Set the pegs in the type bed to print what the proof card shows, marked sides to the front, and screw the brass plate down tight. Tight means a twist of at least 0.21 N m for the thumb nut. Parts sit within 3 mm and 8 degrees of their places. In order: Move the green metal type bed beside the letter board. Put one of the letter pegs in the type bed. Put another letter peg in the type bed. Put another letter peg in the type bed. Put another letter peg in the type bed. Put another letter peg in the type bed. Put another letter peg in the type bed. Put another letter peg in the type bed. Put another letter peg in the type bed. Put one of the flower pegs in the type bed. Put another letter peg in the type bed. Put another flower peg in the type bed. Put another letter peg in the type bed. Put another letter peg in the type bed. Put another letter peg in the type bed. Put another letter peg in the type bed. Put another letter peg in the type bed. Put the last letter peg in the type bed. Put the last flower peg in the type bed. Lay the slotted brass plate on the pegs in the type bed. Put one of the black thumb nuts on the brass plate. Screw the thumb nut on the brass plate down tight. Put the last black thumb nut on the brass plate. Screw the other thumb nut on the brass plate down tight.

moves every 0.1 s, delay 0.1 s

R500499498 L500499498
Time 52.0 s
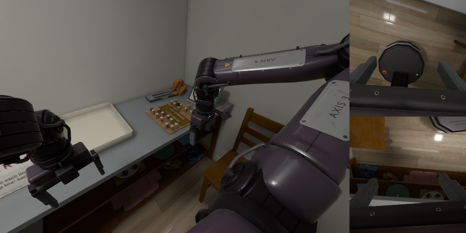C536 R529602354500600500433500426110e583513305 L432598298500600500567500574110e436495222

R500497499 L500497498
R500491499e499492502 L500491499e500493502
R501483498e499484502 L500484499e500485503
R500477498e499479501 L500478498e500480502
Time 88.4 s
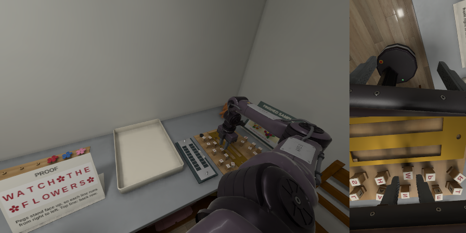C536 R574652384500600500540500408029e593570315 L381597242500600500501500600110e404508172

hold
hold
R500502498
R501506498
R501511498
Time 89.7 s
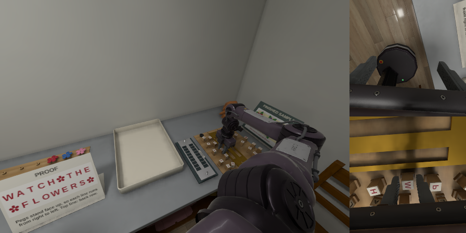C536 R574661384500600500540500408029e592572316 L381597242500600500501500600110e404508172

R500499498500500500470
hold
hold
hold
hold
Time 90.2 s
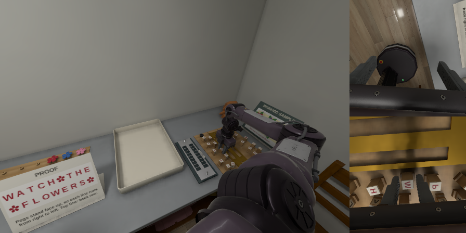C536 R574662384500600500540500408028e592572316 L381597242500600500501500600110e404508172

hold
hold
hold
R500492499
R500484499
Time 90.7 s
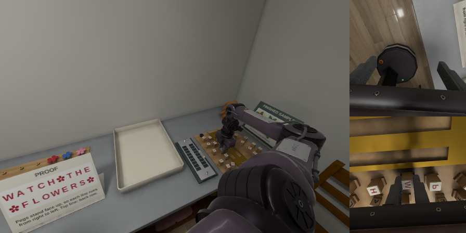C536 R574661384500600500540500408019e592572315 L381597242500600500501500600110e404508172

R499474498501501500500
R499467499502502499500e504487499
R493467501505505499500e506482497
R481473504512513498500e508500488
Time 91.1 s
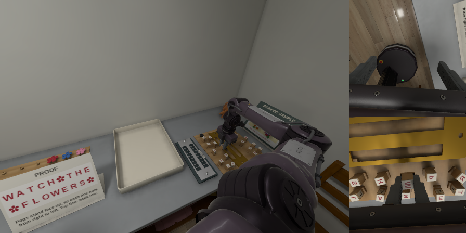C536 R574651384500600502538502408019e594571314 L381597242500600500501500600110e404508172

R469480508520524499500
R457489511524533503500e503520488
R452495511522536508500e496519498
R454497510514532512500e493509508
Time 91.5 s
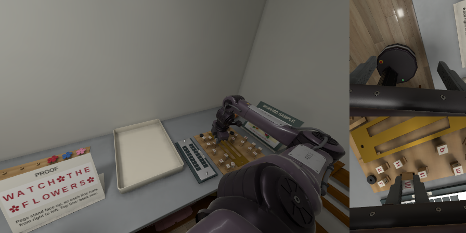C535 R558643389507595531499531405019e596576309 L381597242500600500501500600110e404508172

R464498506507524513500e492500512
R479499503503515509500e495497509
R491499500501507504500
hold
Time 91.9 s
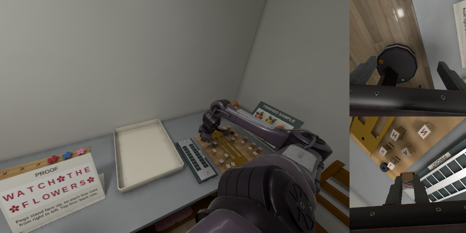C536 R545643392504592539465538414019e594576312 L382597242500600500501500600110e404508172

hold
R500499498
hold
hold
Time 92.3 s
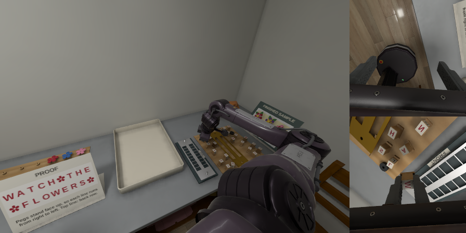C536 R545643392504592539464537414019e594576312 L382597242500600500501500600110e404508172

B499500498
B498500496
hold
hold
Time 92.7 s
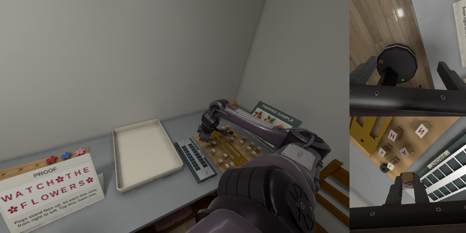C536 R545643392504592539464537414019e594576312 L382597242500600500501500600110e404508172

hold
hold
hold
hold
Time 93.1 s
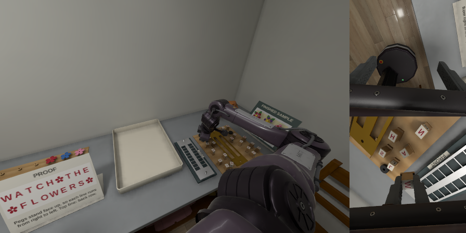C536 R545643392504592539464537414019e594576312 L382597242500600500501500600110e404508172

hold
R497499499500503502500
R492499500500507504500
R481499501499514508500
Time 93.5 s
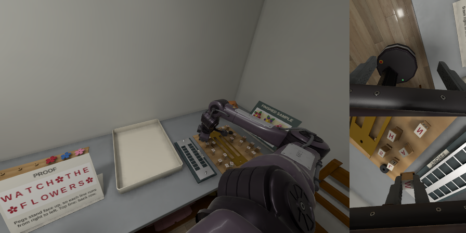C536 R543643392503592538459536416019e593576313 L382597242500600500501500600110e404508172

R469499502497521512500
R460501502492526513500
R457503501486530512500
R462506501482529508500e447436546
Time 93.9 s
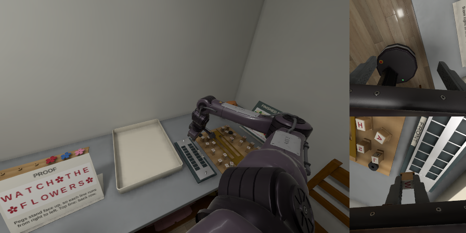C536 R529644393499595530430521432019e587569323 L381597242500600500501500600110e404508172

R469510499480525504500e437447538
R473514496482520503500e439468528
R483509497489513501500e457484516
R493505497494506500500e475494508
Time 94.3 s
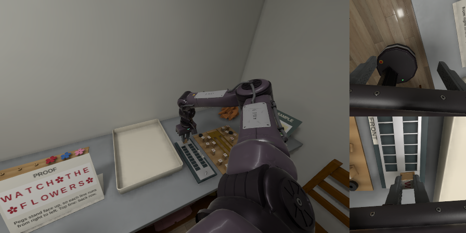C536 R516649393500600502409501459019e560546340 L382598242500600500501500600110e405508171

R498501498
hold
hold
hold
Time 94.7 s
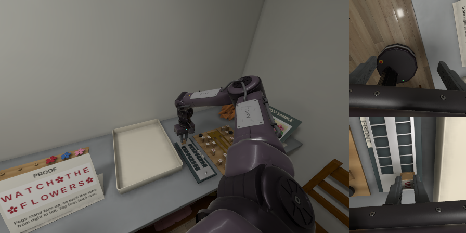C536 R515650393500600500408500461019e557545341 L382597242500600500501500600110e404508172

R501500498
R501502497
R502504497e494496501
R502505498e491496502
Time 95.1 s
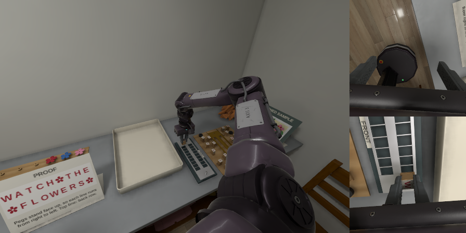C536 R516651393500600500408500460019e557545341 L382597242500600500501500600110e404508172

R500508498e489498503
R500513498e489499503
R500513499e489500503
R500510499e489501503
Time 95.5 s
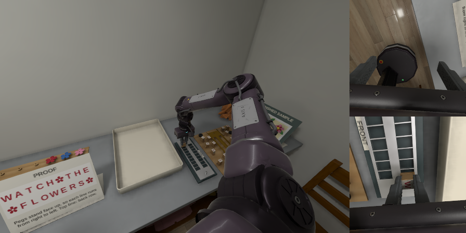C536 R516656393500600500408500460019e554544342 L382597242500600500501500600110e404508172

R501508499e491500502
R501506498e492500502
R500505498e492500502
R500504499e491500502
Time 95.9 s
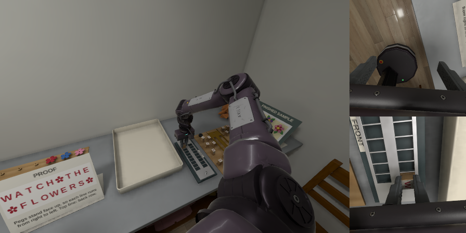C536 R516660393500600500408500460019e551544343 L382597242500600500501500600110e404508172

Re494500501
hold
hold
hold
R500499499
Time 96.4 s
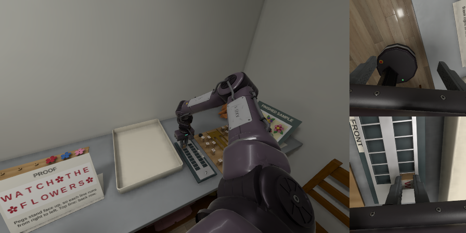C536 R516660393500600500408500460019e550543343 L382597242500600500501500600110e404508172

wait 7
R500499499500500500511
hold
hold
hold
hold
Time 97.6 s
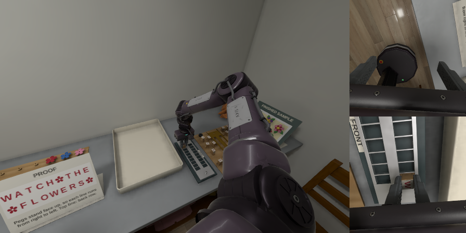C536 R515660393500600500408500460030e550543343 L382597242500600500501500600110e404508172

hold
R501497498
R501491498
R502484498
R507473499500502500500
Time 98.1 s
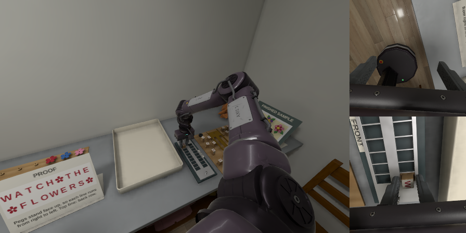C536 R516658393500600500408500460030e552542342 L382597242500600500501500600110e405508172

R516468500500504500500
R531477501500506500500
R546490502500509500500
R556498503500512500500
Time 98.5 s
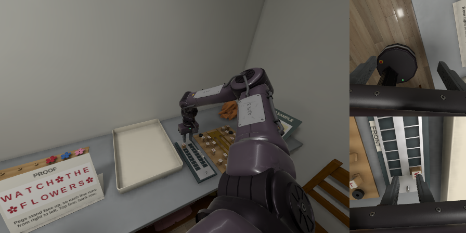C536 R526648393500600500406500467030e564541338 L382597242500600500501500600110e405508172

R559501504500512500500
R553506502500511500500
R542509501500509499500
R526508500500505499500
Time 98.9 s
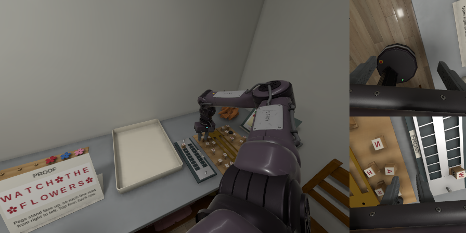C536 R546649395499600500402499482030e574547333 L382597242500600500501500600110e404508172

R514505498500502499500
R506502497
hold
hold
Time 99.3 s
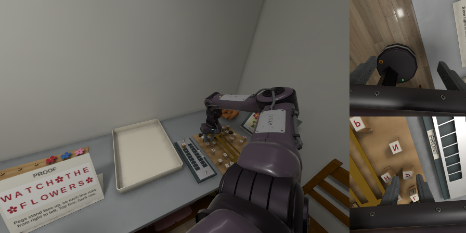C536 R554652395500600500401500487030e577550332 L382597242500600500501500600110e404508172

R500498498
hold
R500501498500501500500
R501504497
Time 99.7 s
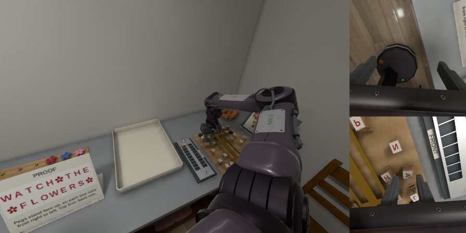C536 R554653396500600500401500488030e576550332 L382597242500600500501500600110e404508172

R501508497501501500500
R500512498
R501514497500501500500
R500512498
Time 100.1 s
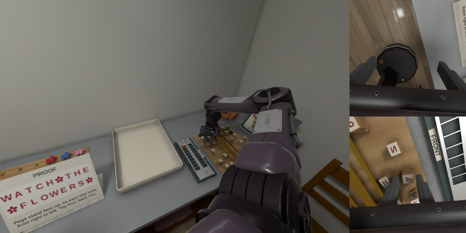C536 R554658395500600500401500489030e574551333 L382597242500600500501500600110e404508172

R500509498
R500505498
hold
hold
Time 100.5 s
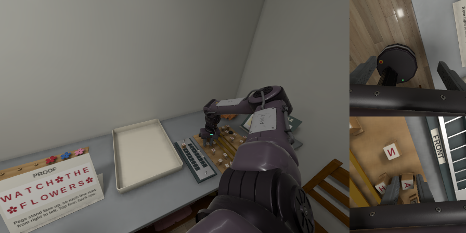C536 R554662395500600500401500489030e573551334 L382597242500600500501500600110e404508172

R501499498500500500470
hold
hold
hold
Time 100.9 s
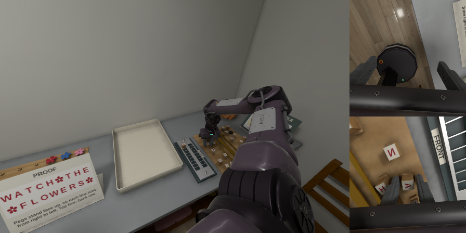C536 R554662395500600500401500489030e573551335 L382597242500600500501500600110e404508172

hold
R500498498
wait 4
R501498498
R502497497
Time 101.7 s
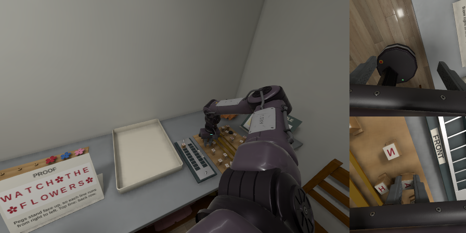C536 R554662395500600500401500489019e573551335 L382597242500600500501500600110e404508172

hold
hold
R501498498
R500493498
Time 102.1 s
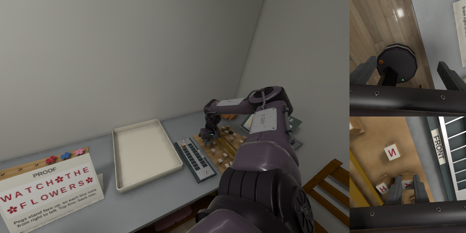C536 R554661395500600500401500489019e573551334 L382597242500600500501500600110e404508172

R500486498
R500478498
R499472497
R498469496500499500500e509494493
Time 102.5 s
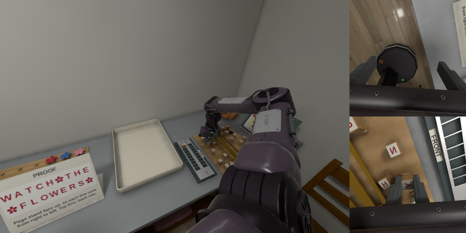C536 R554655395500600500401500489019e577551332 L382597242500600500501500600110e404508172

R491469494500497500500e501483497
R480472493500495500500e495480500
R467483490500492500500e490486504
R456493488500490500500e484488508
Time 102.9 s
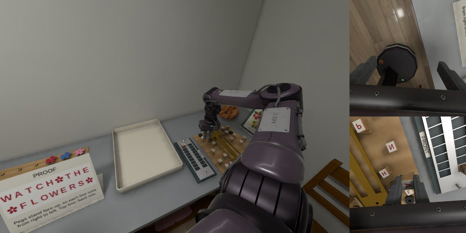C536 R547643394500600500401500484019e576545331 L381597242500600500501500600110e404508172

R450500487500489500500
R449504488500488501500
R456510489500489501500
R465514491500492501500
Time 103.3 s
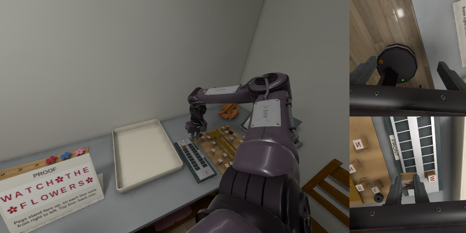C536 R526644389500600500406500467019e565540337 L382597242500600500501500600110e404508172

R479512494500495501500
R491506496
R498502498
hold
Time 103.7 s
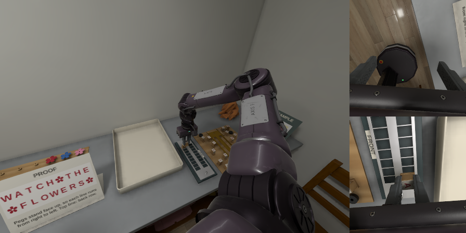C536 R518649387500600500408500461019e560540339 L382597242500600500501500600110e405508172

R500498499
hold
hold
hold
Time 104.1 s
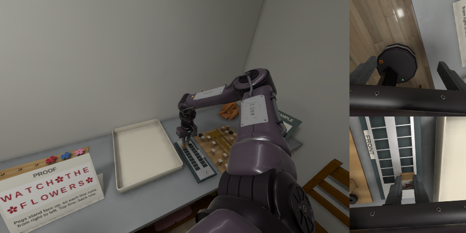C536 R518649387500600500408499461019e560539339 L382597242500600500501500600110e404508172

R501499499
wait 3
R500502499
R500507499
R501511499
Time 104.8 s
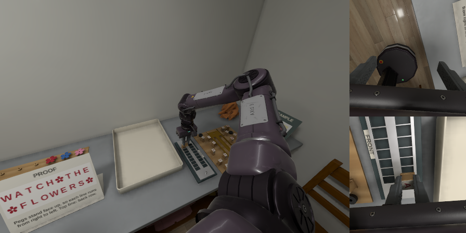C536 R518650388499600500408499461019e560540339 L382597242500600500501500600110e404508172

R500513500
R500513499
R500511498
R501508498501500500500
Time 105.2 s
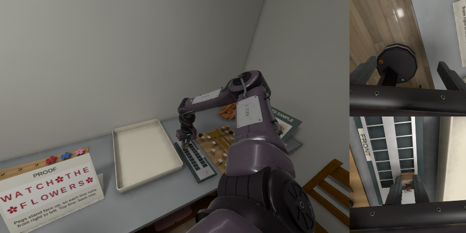C536 R518657388500600499408500461019e557542340 L382597242500600500501500600110e404508172

R501506499
R501504499
R500503499
hold
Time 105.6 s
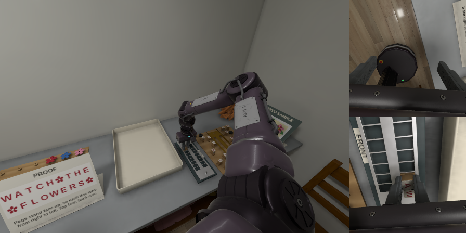C536 R518660388500600500408500461019e556543341 L382597242500600500501500600110e404508172

hold
hold
R500499498500500500511
hold
hold
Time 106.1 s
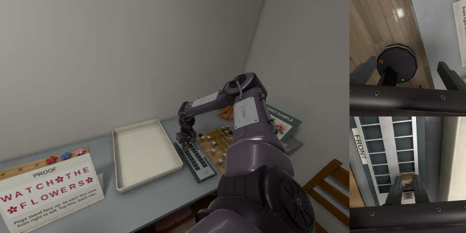C536 R518660388500600500408500461023e556543341 L382597242500600500501500600110e404508172

hold
R501497499
R501492499
R501484498500499500500
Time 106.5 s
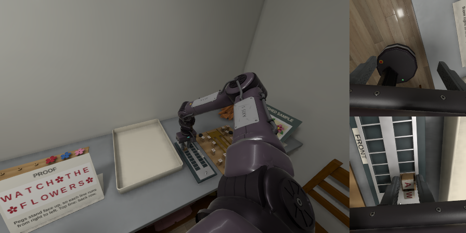C536 R518659388500600500408500461030e556543341 L382597242500600500501500600110e404508172

R505474496500496500500
R511468493500492500500
R519477488500487500500
R526490484500482500500
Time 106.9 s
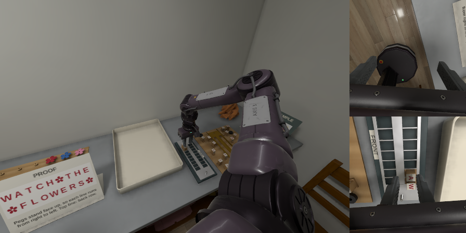C536 R522648385499600500413500450030e566540336 L382597242500600500501500600110e405508172

R528497483500479499500
R525498483500480499500e522502487
R524498483500481500500e514487487
R525498484500481500500
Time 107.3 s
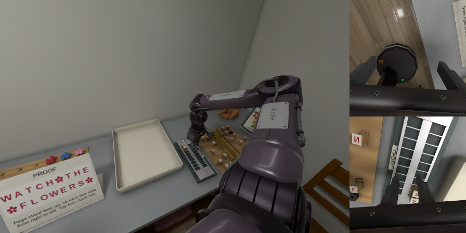C536 R533648378499600500432500426030e576539330 L382597242500600500501500600110e404508172

R527499483500481499500
R536500477500474499500
R547499472500465500500
R553499468500461500500
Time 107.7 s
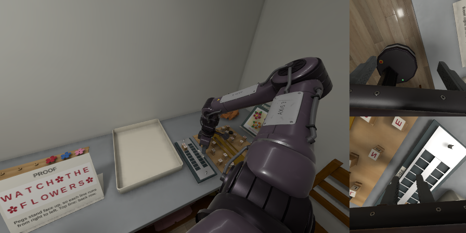C536 R549648369500600500468500405030e578525322 L382597242500600500501500600110e404508172

R553500467500460500500
R546504471500465500500e493479489
R537509477500471500500
R525510485500480500500
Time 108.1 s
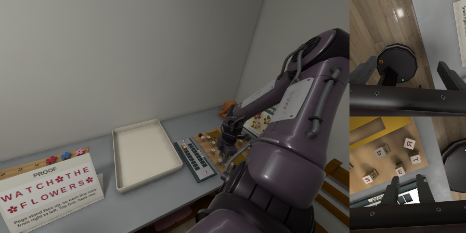C535 R568650357500600500520500402030e575515317 L382597243500600500501500600110e404508173

R514508492500490500500
R506504496500496500500
hold
hold
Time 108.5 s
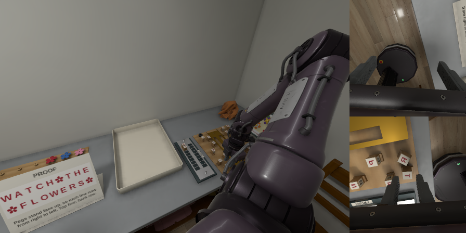C536 R572652355500600500529500404030e575516317 L382597242500600500501500600110e404508172

hold
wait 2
R499500499
hold
hold
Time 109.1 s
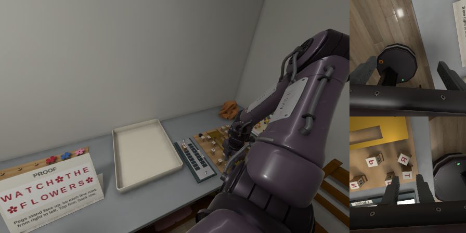C536 R572652355500600500529500404030e575516317 L382597242500600500501500600110e404508172

R500502499
R501507499
R501511500
R500513499
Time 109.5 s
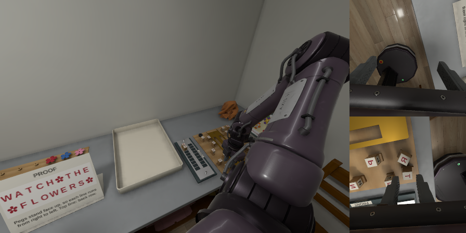C535 R572655356500600500529500404030e576519319 L382597242500600500501500600110e404508172

R500513499
R500512499
R500509498
R500505498
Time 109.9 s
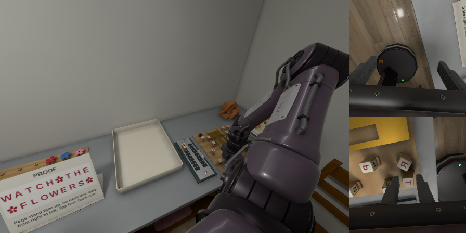C536 R572661355500600500529500404030e577523321 L382597242500600500501500600110e404508172

hold
hold
R500499499500500500470
hold
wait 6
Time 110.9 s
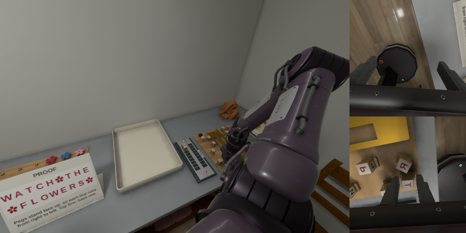C536 R572662356500600500529500404030e577524321 L382597242500600500501500600110e404508172

hold
hold
hold
hold
R500492499
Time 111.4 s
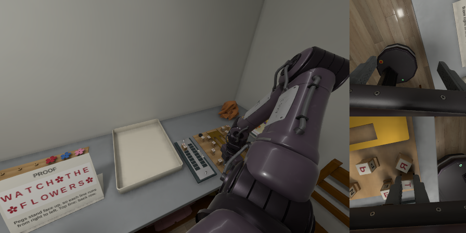C536 R572662356500600500529500404019e577524321 L382597242500600500501500600110e404508172

R500483499
R499469500500502500500
R495459500500504500500
R485463506500512500500
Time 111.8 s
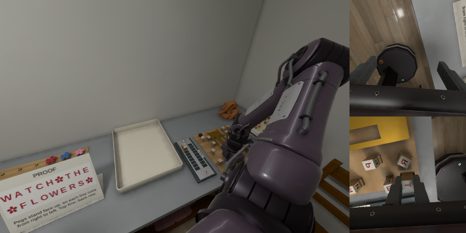C536 R571652356500600500527500404019e575514315 L381597242500600500501500600110e404508172

R474475512500521500500
R461488520500531500500e501509508
R451497525500539500500e502521518
R446500526500543500500e502531524
